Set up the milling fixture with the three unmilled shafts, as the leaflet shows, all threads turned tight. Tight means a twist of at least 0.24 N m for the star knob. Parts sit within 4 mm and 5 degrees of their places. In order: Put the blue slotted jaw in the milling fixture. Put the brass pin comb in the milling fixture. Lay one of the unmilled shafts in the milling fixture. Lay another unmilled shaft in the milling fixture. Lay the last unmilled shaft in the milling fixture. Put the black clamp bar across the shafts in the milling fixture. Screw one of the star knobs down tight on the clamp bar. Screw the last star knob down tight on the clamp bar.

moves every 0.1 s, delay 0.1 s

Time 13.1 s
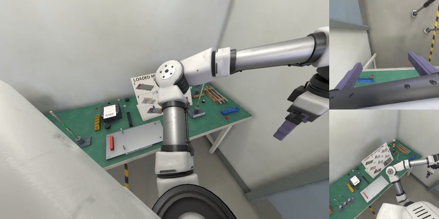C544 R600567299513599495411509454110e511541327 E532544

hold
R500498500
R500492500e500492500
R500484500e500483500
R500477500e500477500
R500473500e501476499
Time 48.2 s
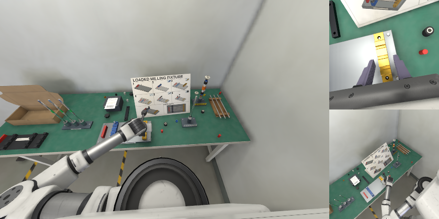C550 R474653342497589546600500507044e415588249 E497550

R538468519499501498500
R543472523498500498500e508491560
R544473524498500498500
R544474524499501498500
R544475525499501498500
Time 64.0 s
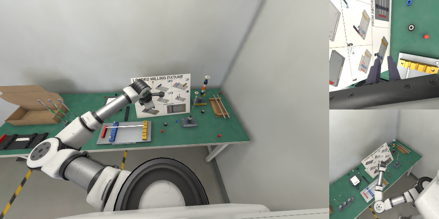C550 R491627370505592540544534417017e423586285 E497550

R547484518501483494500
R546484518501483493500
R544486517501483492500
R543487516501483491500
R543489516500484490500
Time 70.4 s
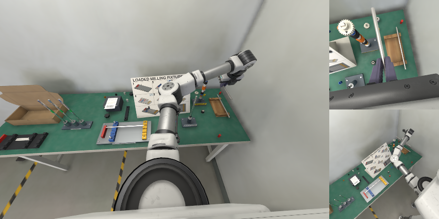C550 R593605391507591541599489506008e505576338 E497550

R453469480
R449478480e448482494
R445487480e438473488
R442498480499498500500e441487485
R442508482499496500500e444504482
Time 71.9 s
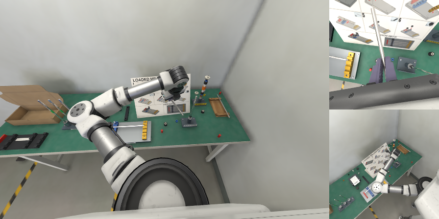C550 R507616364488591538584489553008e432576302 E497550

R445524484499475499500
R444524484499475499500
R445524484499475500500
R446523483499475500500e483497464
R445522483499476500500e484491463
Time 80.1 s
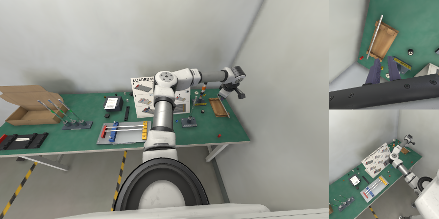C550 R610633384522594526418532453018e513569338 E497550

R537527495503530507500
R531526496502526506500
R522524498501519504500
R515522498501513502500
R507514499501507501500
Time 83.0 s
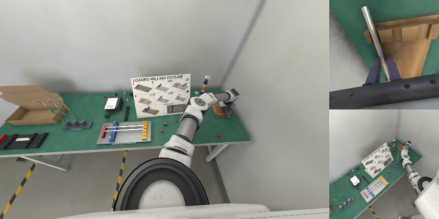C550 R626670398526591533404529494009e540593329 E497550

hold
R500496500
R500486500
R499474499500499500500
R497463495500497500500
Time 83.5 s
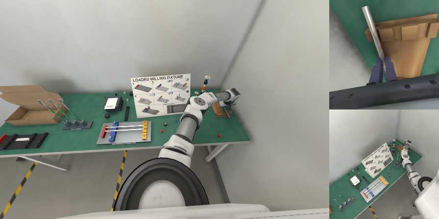C550 R626666398525591533404529494008e538589331 E497550

R492463486500491501500
R484473470499480503500
R477486456499471504500e481479507
R472493451498468504500e485483505
R470495451498467504500e490487503
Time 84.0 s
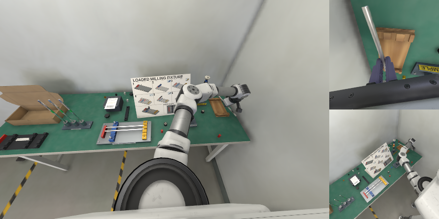C550 R618652384510592538411525463008e528577335 E497550

R468497451497466504500e493491502
R467498451497466504500
R466498451496466503500
R464499452496465503500
R461499454495465503500
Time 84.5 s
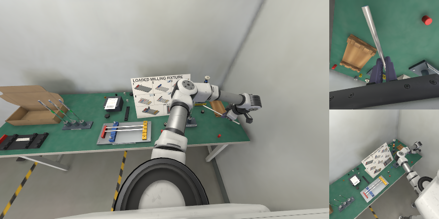C550 R601651358483593531448518416008e523574336 E497550

R459499456495465502500
R456499460495465502500
R454499463494465501500
R452499468494466500500
R449499472495466500500
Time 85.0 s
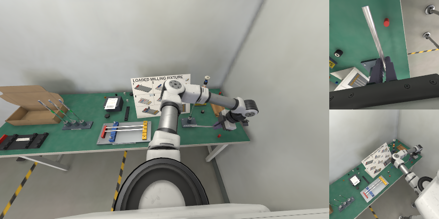C550 R578650337468595507508510401008e506577338 E497550

R448499476495466500500
R448499481495467499500
R447499486495467499500
R447499489495467498500
R447499491496467497500
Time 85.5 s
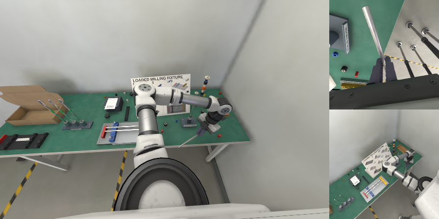C550 R547650326476595479569501427008e472579332 E497550

R447499494496467497500e429507464
R448499496497467497500e432506457
R448499499497467497500e436506450
R448499500498467497500e441504444
R449500502498467496500e448502440
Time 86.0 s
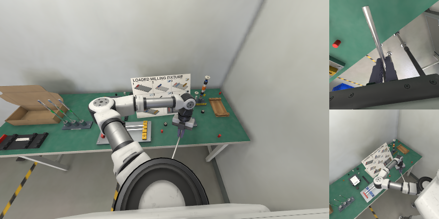C550 R522649324497594467597494475008e437582308 E497550

R449499503499467496500e454500436
R448498505500467496500e461501433
R448498506500467496500
R447498507500467496500
R447499507501467497500
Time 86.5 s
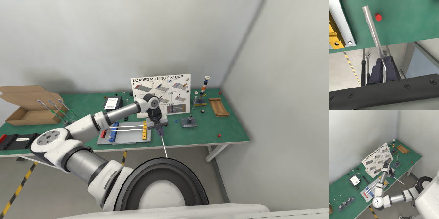C550 R495649326525593473592486536008e418583272 E497550

R447498508502468497500
R447497508502468497500e493505444
R446498508502468497500
R446498509503468497500
R445498509504468498500
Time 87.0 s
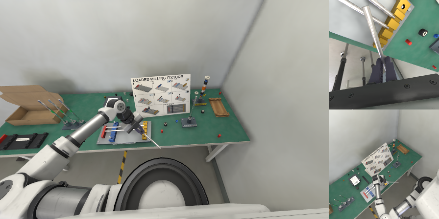C550 R466648330540592497554479582008e415585244 E497550

R445499509504468498500
R446501509503468498500
R448504509503470499500
R457510507503476500500e505511482
R475521504502486500500e504515491
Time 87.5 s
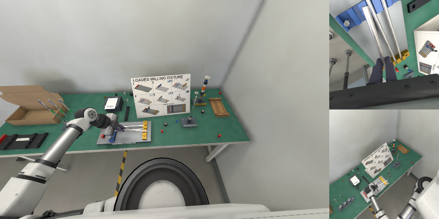C550 R435649335535589527497472596008e417588229 E497550

R490527501501495500500e503515497
R498524501
R500517500500500500500
R501508500
hold
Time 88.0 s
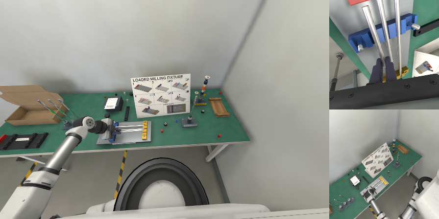C550 R433660335534589530492471595008e418593228 E497550

R500499500500500500500
R500499500
R500500499
R501503499
R501504499500499499500
R500505499
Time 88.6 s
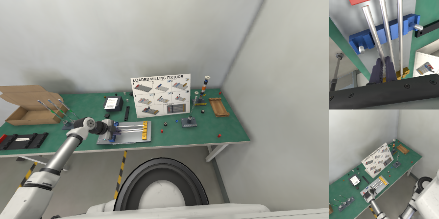C550 R433661335534589530492471595008e418594228 E497550

R500505499
R500505500
R499505500
R498504500
R497503500
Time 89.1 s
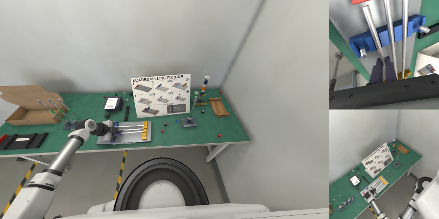C550 R433663335534589530491471595008e418595228 E497550

R497502500500500502500
R499503500500500504500
R500504499500500504500
R500504499
R500503500499500501500
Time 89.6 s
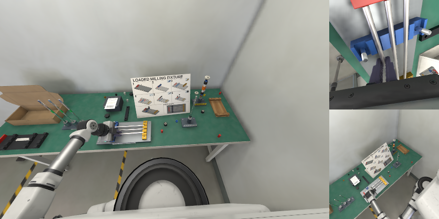C550 R432665335530590530493470595008e418594228 E497550

R500503500
hold
hold
R500500500500500500500
hold
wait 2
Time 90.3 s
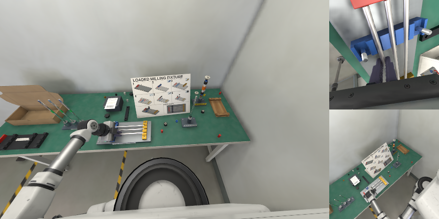C550 R432665335530591530493471595008e418594229 E497550

R500500500500500500510
hold
hold
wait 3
R500499500
R498492499
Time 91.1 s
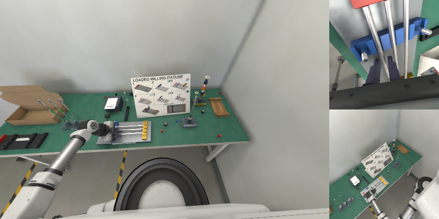C550 R432665335530591530493471595018e418594229 E497550

R496482497
R496468497500500501500
R498458500501502502500
R498464513504510510500
R498478528507519518500
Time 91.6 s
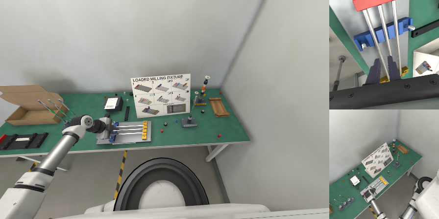C550 R430649336525592531501468595018e417584228 E497550

R499490537508526522500
R498497539508528522500
R498499540507529521500
R499499541506530519500
R500499542505531519500
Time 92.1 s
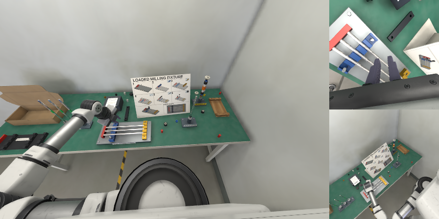C550 R429646354508594534554467578018e414579247 E497550

R500499541504531519500
R500498541503531518500
R500498540503530517500
R500501537503528515500
R500505531502524513500
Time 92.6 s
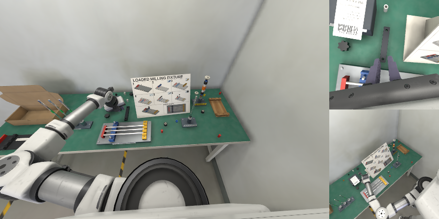C550 R429646376498592539594488532018e416576267 E497550

R500511522501517509500
R500517514501510506500
R500513506501505503500
R501505502
hold
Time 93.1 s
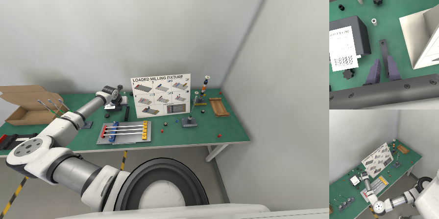C550 R429651385496591541600500509018e418579274 E497550

hold
R499511500500499499524
R499523500
R499532500
R500535500
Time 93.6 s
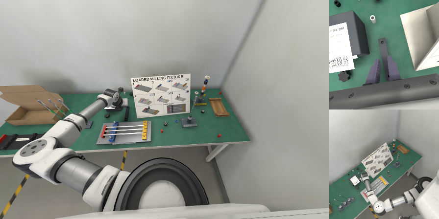C550 R429660385497591541600499510018e418583275 E497550

R500533500
R500528500
R500522500
R500516499
R500508500
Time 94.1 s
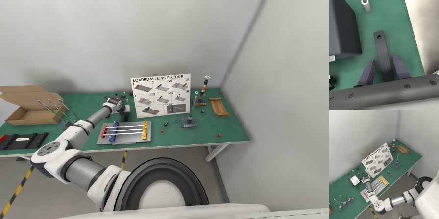C550 R429673385497591541600499509042e420591276 E497550

R500505500499499500500
hold
hold
R500502500500500500500
R501499501
hold
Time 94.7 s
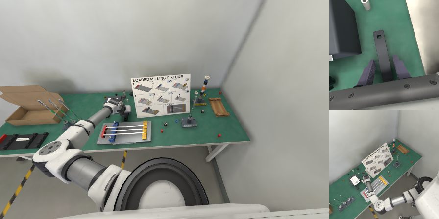C550 R429673385496591541599500510042e420590277 E497550

hold
hold
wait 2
R499499499
hold
hold
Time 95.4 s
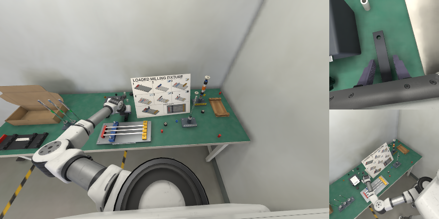C550 R429672385496591540599500510042e420590276 E497550

R500500500500501500500
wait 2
R500500500500500500460
R500500500500500500460
R500500500500500500460
hold
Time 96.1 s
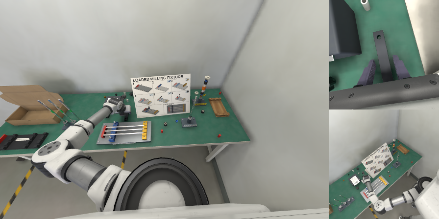C550 R429672385496591541600500509035e420590276 E497550

hold
R500500500500500500472
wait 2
R500493500
R500481500
R500466498
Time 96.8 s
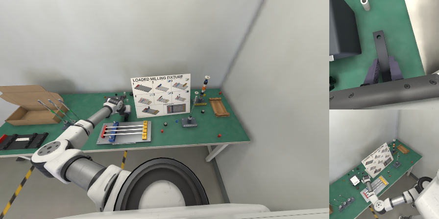C550 R429671385496591540600500509023e419588276 E497550

R500455493
R499455482
R497465465
R495477452500501500500
R493485447
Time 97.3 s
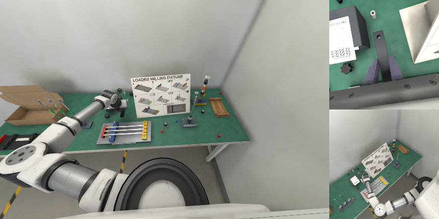C550 R428650371496591541600500509023e415576261 E497550

R490493447
R486498449500501500500
R485502454
R485503461
R488505470500501500500
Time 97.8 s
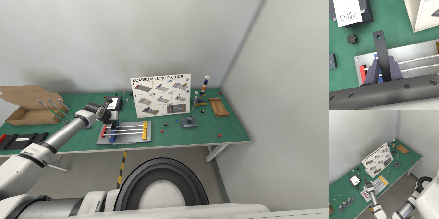C550 R422649348497591541600500508023e415573235 E497550

R491509480
R495509489
R498505495
hold
hold
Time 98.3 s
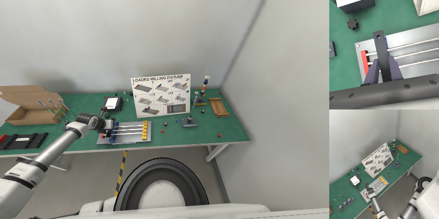C550 R419652340497591541600500507023e416574229 E497550

hold
R500500500500500499500
R500502500
R500504500
R500504500
R500504500
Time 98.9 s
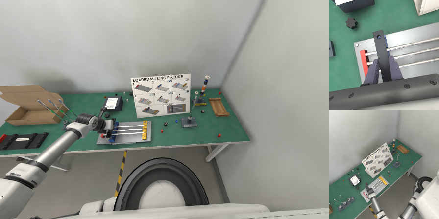C550 R419654340498591541600499507023e416575230 E497550

R500504500
R500504500
R500504499
R500505499
R500505500
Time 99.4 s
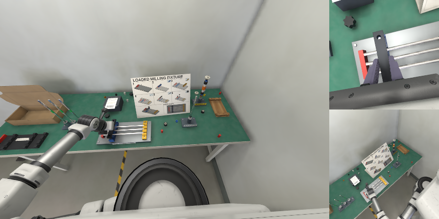C550 R419656340498591541600499507023e416577230 E497550

R500504500
R500504500
R500504500
R501504500
R501504499
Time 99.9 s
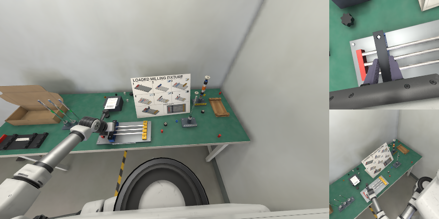C550 R419659340498591541600499507023e416579230 E497550

R500504499
R500503500
R500501500
hold
R500501500500500499500
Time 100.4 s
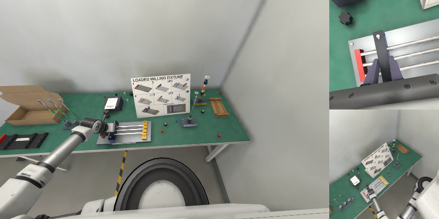C550 R419661340498591541600500507023e416579231 E497550

R500501500
hold
hold
hold
R500499500
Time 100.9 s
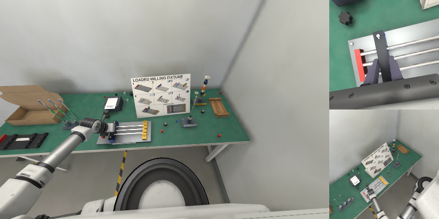C550 R419661340498591541600499507023e416579231 E497550

hold
hold
hold
R500500500500500500516
hold
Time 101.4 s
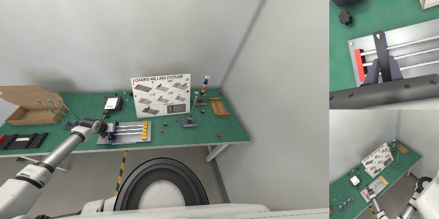C550 R419660340498591541600499507023e416579230 E497550

hold
hold
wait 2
R500497500
R500487500
R499476500500498500500
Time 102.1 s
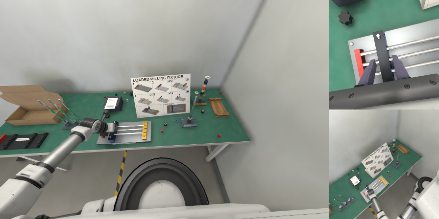C550 R419659340498591541600499507039e416578230 E497550

R498467502499494498500
R495467505498487495500
R492478511497477492500
R489491515496470489500
R489498517496467488500
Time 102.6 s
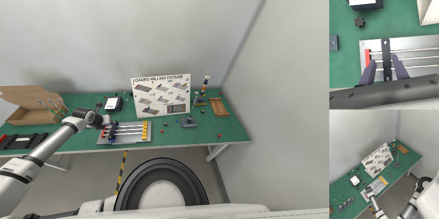C550 R416646343496593537594491532039e415571235 E497550

R489501517496466489500
R489501516497466490500
R488501516497466490500
R488501516497466490500
R489501517497465490500
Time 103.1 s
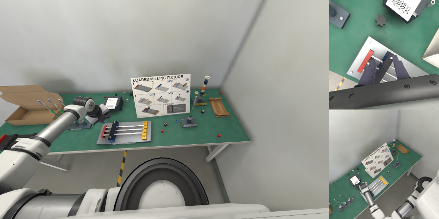C550 R410646352495596528554479582039e414572249 E497550

R489501516497465491500
R489500516497465492500
R489500516498465493500
R489501516498465493500
R489501516497465493500
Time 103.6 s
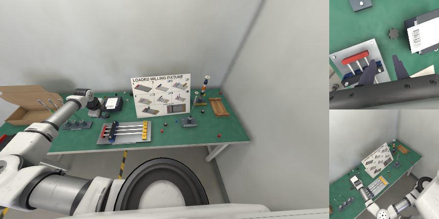C550 R404646361495598519490480597039e415573262 E497550

R488501516496465493500
R489501516496465494500
R489501516496466495500
R490501515495466495500
R491503514495468496500
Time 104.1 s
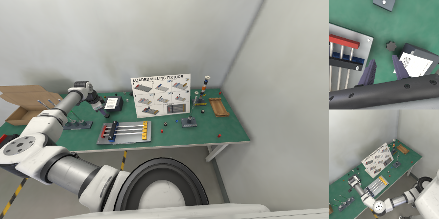C550 R397647370498600508426493567039e419574279 E497550

R492506512495472497500
R493509510495477498500
R495514507496483498500
R496515505498489499500
R498510502
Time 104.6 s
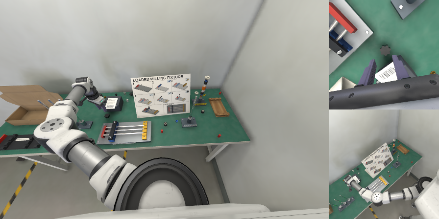C550 R394652375500600500407500536039e425578292 E497550

hold
hold
R499512500500500501510
R499526500
R500533500
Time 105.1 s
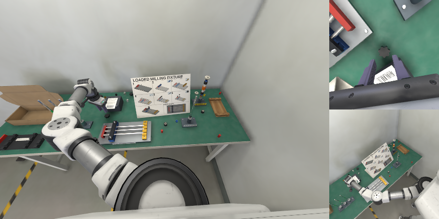C550 R394658375500600500406500534039e426581293 E497550

R500531500
R500525501
R500518501
R500510500
hold
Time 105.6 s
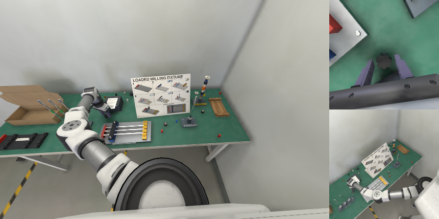C550 R394670375500600500406500534049e428588295 E497550

hold
R499500500500500500460
R499500500500500500460
R500500500500500500460
hold
